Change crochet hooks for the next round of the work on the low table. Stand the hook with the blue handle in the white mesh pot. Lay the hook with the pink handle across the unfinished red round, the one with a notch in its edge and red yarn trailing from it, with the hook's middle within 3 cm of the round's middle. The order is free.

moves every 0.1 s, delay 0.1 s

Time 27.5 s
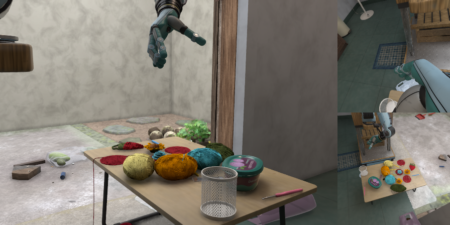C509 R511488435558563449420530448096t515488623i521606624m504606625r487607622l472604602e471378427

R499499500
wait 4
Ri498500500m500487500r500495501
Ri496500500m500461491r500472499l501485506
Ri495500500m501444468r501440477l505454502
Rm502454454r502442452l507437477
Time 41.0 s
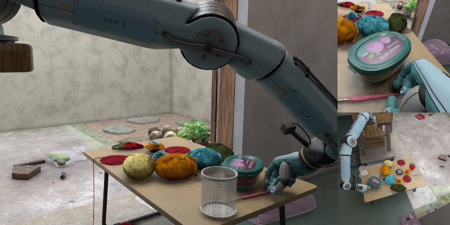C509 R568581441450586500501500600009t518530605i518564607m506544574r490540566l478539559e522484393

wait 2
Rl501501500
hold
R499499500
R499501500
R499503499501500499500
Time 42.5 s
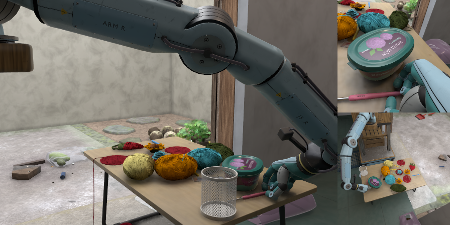C509 R568584442450587501501500600010t518529606i518564607m506543574r490540566l479539560e521486394

Ri500500501
hold
Rt499500500
R499499500t499504500i500496500
Rt499505500i500495500
Ri501495500
Rt500503500i501495500
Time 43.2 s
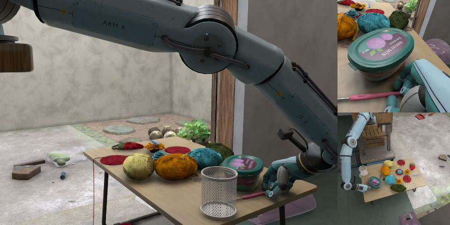C509 R568583442450587501501500600003t518533606i518560608m506543574r490540566l479539560e521486393

Ri501495500
Ri500495500
Rt500502500i500495500
Rt500503500i501495499
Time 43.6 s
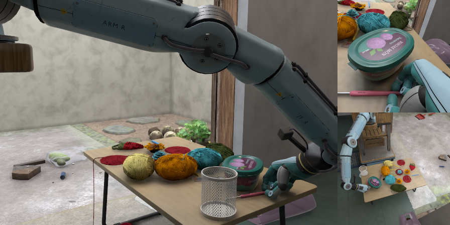C509 R567583442450587501501500600000t518535607i519555608m506543574r490540566l479539560e521486393

Rt500501500
Rt500501498i500498498m500500499
Rt500503497i500497497m500500497r500500497l500500498
Rt500505497i500496497
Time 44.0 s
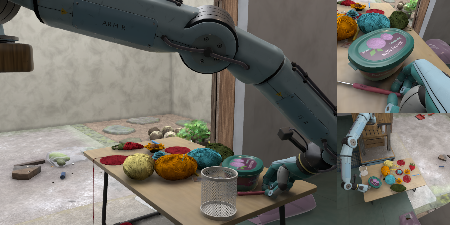C509 R567584442450587501501500600000t518535606i519553607m506543573r490540566l479539559e521486394

Rt500503499i500498499m500500497r500500497l500500497
Rt500502500i500499500m500500497r500500497
Rt500502499m500500497r500500497l500500498
Rt500503499i500497499m500500497l500500498
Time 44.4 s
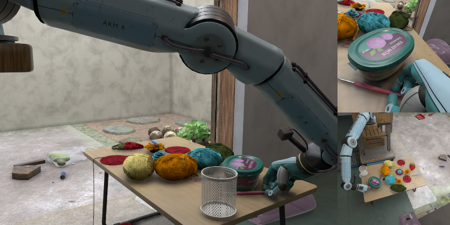C509 R567584442450587501501500600000t518536606i519553608m506543569r490540562l479539556e521486393

Rr500501498l500501498
hold
R500498500
R502495497
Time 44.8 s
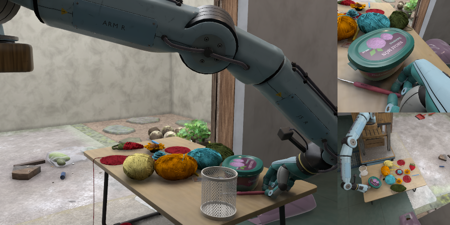C509 R567583442450587501501500600000t518536606i519553608m506543568r490541560l478540554e521486393

R504490494
R507484489
R509478487
R509471488
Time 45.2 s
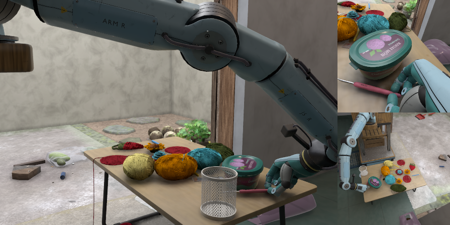C509 R570579439450587501501500600000t518536606i519553608m506543568r490541560l478541554e522483392

R507465491
R505463494
R503466497
R501470500
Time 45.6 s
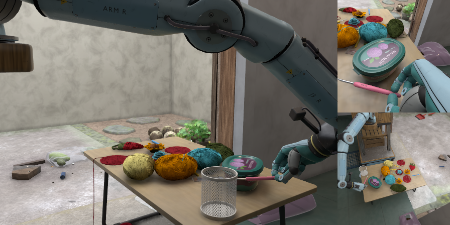C509 R572570436450587501501500600000t518536606i519553608m506543568r490541560l478541554e523476389

R500475501
R500483501
R500491500
hold
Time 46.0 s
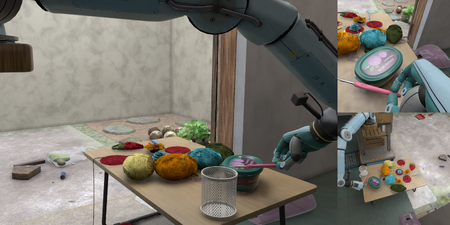C509 R572562436450587501501500600000t518536606i519553608m506543568r490541560l478541554e523468388

hold
hold
R499493502
R498487506500501500500
R497479515499503501500
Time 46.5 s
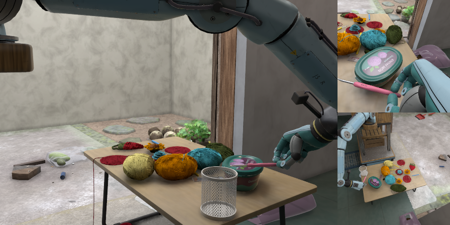C509 R572561437450587501501500600000t518536606i519553608m506543568r490541560l478541554e524467388

R496476525499506501500
R493476538498508502500
R490479550498511502500
R486483562497514504500
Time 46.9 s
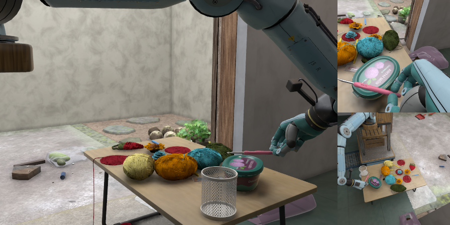C509 R571555444449586502506501600000t518536606i519553608m506543568r490541560l478541554e524460389

R483486569497517504500
R478489574496518505500
R475492575496519506500t500504498m500501499r500501499
R471495575496520507500i501496498m500501498l500500499
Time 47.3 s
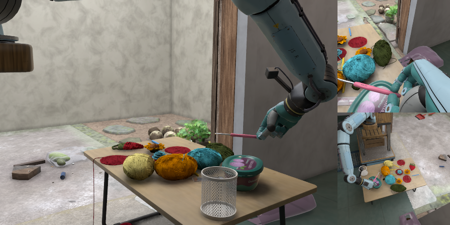C509 R565550469445583509526506596000t518536606i519553608m506543568r490541560l478541554e522449400

R468498574496521507500t501505498m500501498r500501498l500501498
R464499572495522507500t501506497i501495497m500500497
R460501570495523508500r499501498l500501498
R457502567494524508500t500507497i501494497m500500498
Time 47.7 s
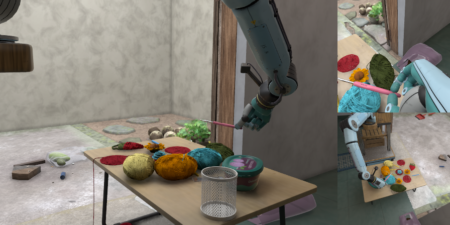C509 R554550494441579518547515587000t518536606i519553608m506544565r490542558l478541552e520443412

R453504564494524509500r500501498
R448505561493525509500t500506497i501495497m500501499
R444507557492526509500i501494496
R438509552491527509500i501494497
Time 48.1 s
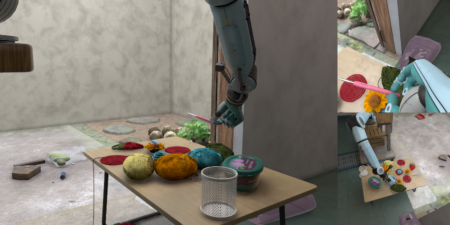C509 R540551514440575528565525572000t518536606i519553608m507545563r490543556l478542551e517439422

R434510546490528508500t500506497
R429512538489529507500
R426513530489530506500i501494496e477491540
R422514519488531505500t501507496e480497535
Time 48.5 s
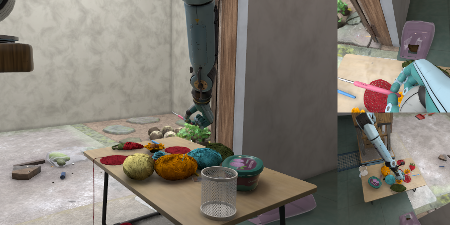C509 R516555532444573540582541540000t518536606i519553609m507545563r490543556l478542551e507433441

R420515509487532503500e481502533
R418514497486531500500e479504535
R418513486486531497500
R421510475487529493500
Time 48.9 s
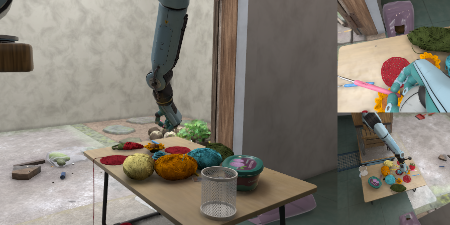C509 R490561535458577548588547502000t518536606i519553609m507545563r490543556l478542551e501434452

R424507466488528490500
R430503459489525486500
R437500453491523483500
R446498451493519481500e454510545
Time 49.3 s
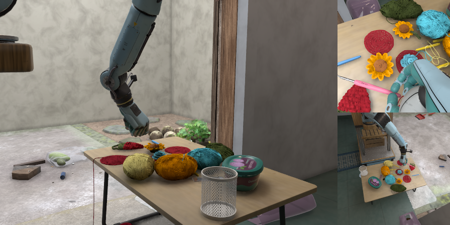C509 R466563523483587546588534468000t518536606i519553608m507545563r490543556l478542551e487435467

R455498452496516480500
R463502455498512479500
R469508460499509480500
R477516468500506483500
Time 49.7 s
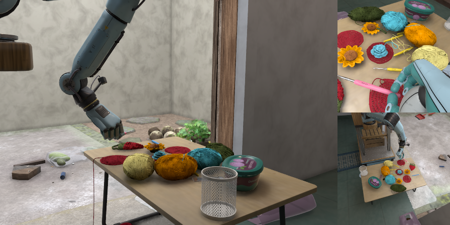C509 R452564507511590543586513451000t518536606i519553608m507545563r490543556l478542551e473441480

R484522477501504487500
R491524486501502492500t500505497
R495522493t500503498i501496497
R498514496t500503499i501497498m500499502r500499502l501499501
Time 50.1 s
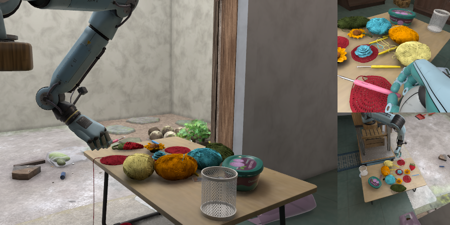C509 R448571500525587542585501447000t518536606i519553608m507545563r490543556l478542551e464452487

R499507499500500499500m500499503l501499502
Rr500499502
Rm500500502r500500502
hold
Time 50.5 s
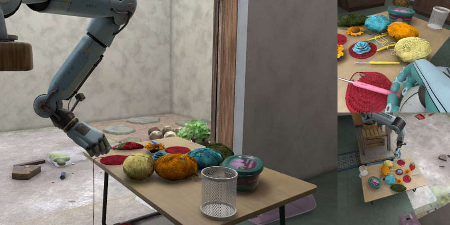C509 R447574499526587542585500447000t518536607i519553608m507544565r490542558l479541553e463454488

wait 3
R500498499
hold
hold
R500499499
hold
hold
R503506499
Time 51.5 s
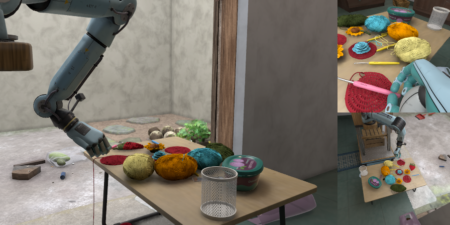C509 R448573499526587542585500447000t518536607i519553608m507544566r490542559l479541553e463454488

R506513499
R508519499
R506519499
R504516499
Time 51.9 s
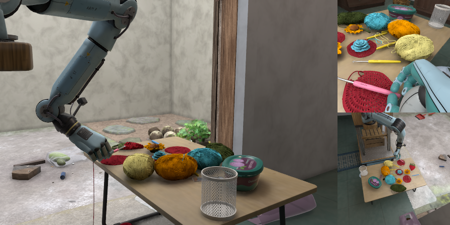C509 R450579499527587542585500447000t518536607i519553608m507544566r490542559l479541553e464458488

R501512500
R500507500
hold
hold
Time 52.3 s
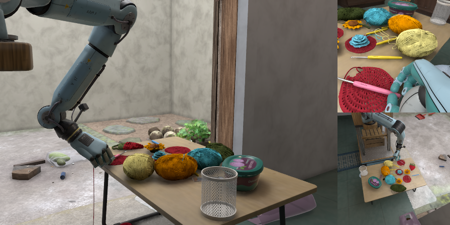C509 R450582499526587542585500447000t518536607i519553608m507544566r490542559l479541553e463461488

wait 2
Rt500502499i500498499
Rt499500500i500499500
Rt500499500i500501500
Rt500499500
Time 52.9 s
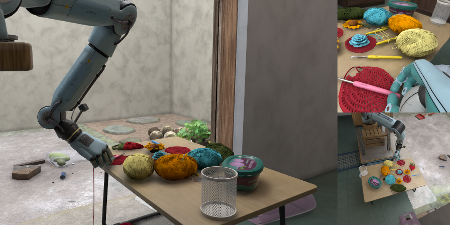C509 R450582499526587542585500447000t518535607i519553609m507544566r490542559l479541553e463461488

Rt500499500i500502500
Rt500498500i500502500
Rt500495500i499505500
Ri499507500m500499504r500500502l500500502
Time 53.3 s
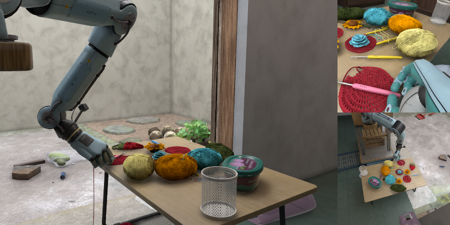C509 R450582499526587542585500447001t518534607i519555608m507544566r490542559l479541553e463461488

Rt500498500m500499505r499500503l500500503
Rt500501500m500500506r499501503l500500503
R501496500t500499500i499503500m500500504r500500502
R501489501t500496499i499505499r500500502l500500502
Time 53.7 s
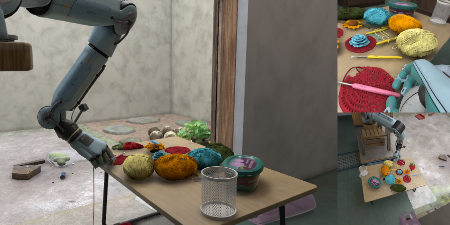C509 R450582499526587542585500447006t518531607i518562608m507544572r490542562l478541556e463461488

R504480504500498499500e505484497
R507471509501495498500t500498500m500500501r500500502
R514466518501491496500r500499501l500499501
R521462530501486494500r500499501
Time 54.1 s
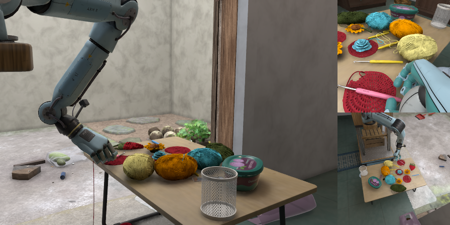C509 R452576501526586543587499450012t518527606i517566608m507543574r490542564l478541558e465453487

R530464542501481492500r500499501
R538469552501476490500l501499501
R544475559500472490500r500499501
R548482564499470491500
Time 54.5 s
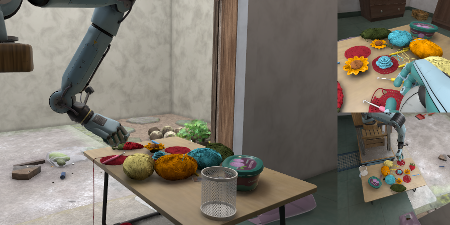C509 R462565515523584550595491470012t518528606i517567608m507543574r490541565l478539559e465441485

R549489566498468493500
R549496565497467497500
R546502561496468500500
R542507555495470504500
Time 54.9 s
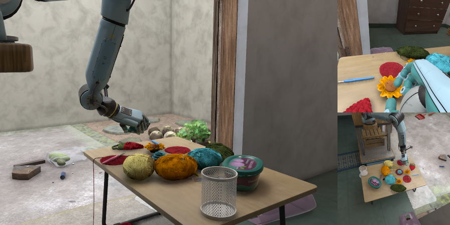C509 R477562538510584554599485506012t518528606i517567608m507543574r490540566l479539560e470436481

R536512547495473506500
R530515539496477507500
R524518531497481508500
R519521524497485508500
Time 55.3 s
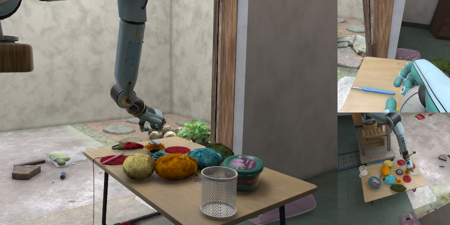C509 R488566553489587549593492536012t518528606i517567608m507543574r490540566l479539560e478440476

R514522517498489506500
R508523511499492505500
R505518506
hold
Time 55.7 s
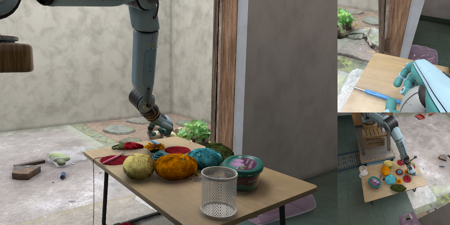C509 R492574559477587544588499548012t518528606i517567608m507543574r490540566l479539560e483449474

R501504501
hold
hold
hold
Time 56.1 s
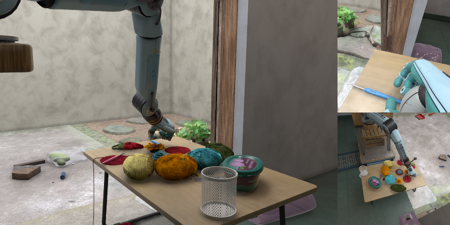C509 R493576560476586544587500549012t518528606i517567608m507543574r490540566l479539560e484450474

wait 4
R499499500
hold
hold
R498504502499499500500
R498511504499498500500
R497515505
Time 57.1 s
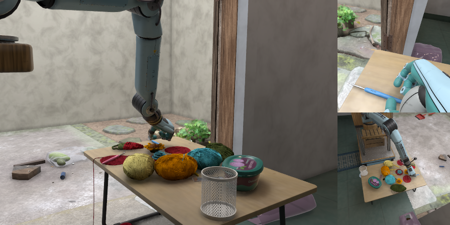C509 R492577560475587544587500549012t518528606i517567608m507543574r490540566l479539560e483452475

R499516504500498500500
R499513502
R500511500
hold
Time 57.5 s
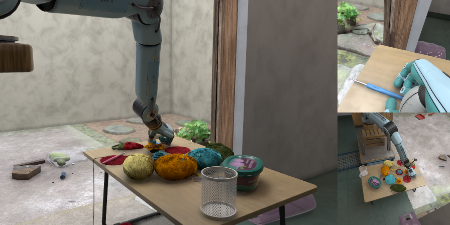C509 R492582561474587543586501551012t518528606i517567608m507543574r490540566l479539560e484457475

hold
R499500500
Rt500502500i500499500
Rt500505500i501495500
hold
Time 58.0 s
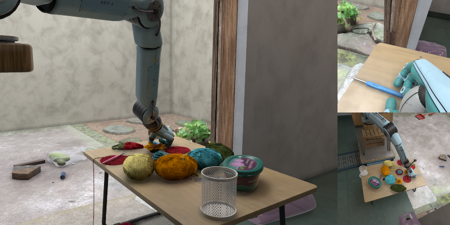C509 R492584561474587543586500551010t518529606i518565607m507543574r490540566l479539560e484458475

Ri500496500
Ri500496500
Rt499501500i500496500
Rt499502500i500496500
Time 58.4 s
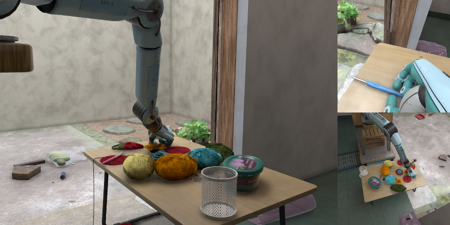C509 R492584561474587543586501551004t518533606i518560607m507543574r490540566l479539560e483458475

Rt499503500i500496500
Rt500503500i501496500
Rt500503500i501496500
Rt500503500i501496500
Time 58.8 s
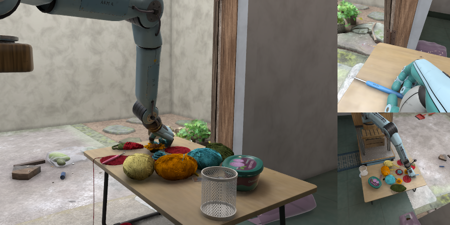C509 R491584561474587543586501551000t518535606i519555608m507543574r490540566l479539560e483458475

Rt499499500i499500500
Rt500501499i500498499m500500499
Rt500503498i501496498m500500497r500500497l500501498
Ri501496498l501500497
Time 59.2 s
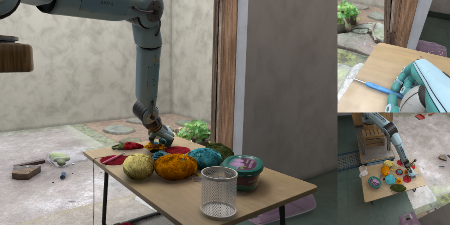C509 R492584561474587543586501551000t518536606i519554607m507544573r490540565l479539559e483458475

R500499500m500500497r500500497
Rt500505498i500496498m500500497r500500497l501500498
Rt500503499i500497499m500500497r500500497l500500498
Rm500500497l500500498
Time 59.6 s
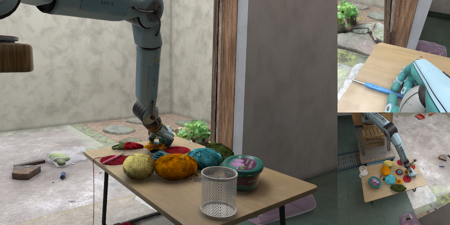C509 R492584561474587543586501551000t518536606i519554607m507544569r490540561l479539556e483458475

Rm500500497r500501498l500501498
Rt500504498i501497498r500501498
R500496499500500499500t500505498i501496498m500500497r500501498l500501498
R500490498i501495497r500501498l500501498
R501480496501499498500t500503498i500497498m500501498r500501498
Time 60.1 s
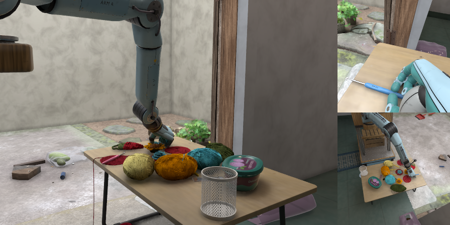C509 R492583561475587543586500551000t518536606i519554608m507544565r490541559l479540553e483457475

R502471492502499497500t500502499i500498499m500501500
R505462485503497494500m500500501r500500501l500500501
R507456475504495491500m500500502
R511452464505493487500t500503499i500497499
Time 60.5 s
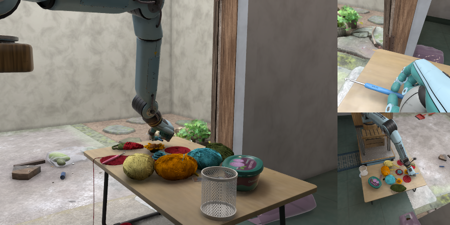C509 R493574558478587544585495552000t518536606i519554608m507544565r490542558l478541553e486447472

R513451453506490482500
R516452444505488478500t501504498i501496498
R518455437504487475500t501505498i501495497m500500499r500501499l501500499
R519459433503486473500m500500498r500501498
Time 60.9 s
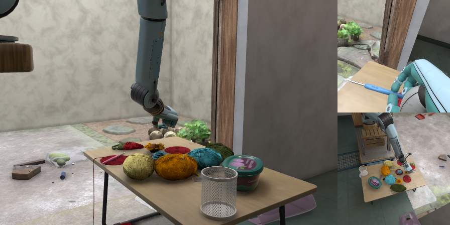C509 R498558543491588547575475561000t518536606i519554608m507544566r490542559l478541553e490432463

R520464431501486472500t501506497i501494497l500501498
R520467430499486471500t501507497m500501498r499501498
R521470429496486470500
R521472428493486470500
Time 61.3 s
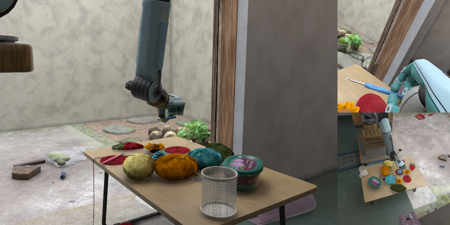C509 R506546520512587548553453571000t518536606i519554608m507545563r490543556l478542551e492421455

R521475427491486470500
R521477426489486470500
R522478426487486470500
R522480426486486471500
